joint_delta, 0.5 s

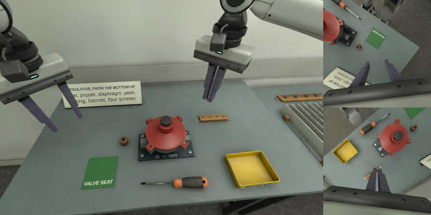R joints 101 32 -86 89 99 -100 99, 491 -150 187, 0 -1 -100, 65 76 -1, 8. L joints 117 59 -104 114 -74 93 -81, 403 267 178, 0 0 -100, -70 71 0, 57. Torso joints 366. Base. Head 0 46. Camera 151 0 486, 70 0 -72, 0 -100 0

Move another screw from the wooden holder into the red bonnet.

R512360519581541519725492 L497501498502497497501500 T503 E499500
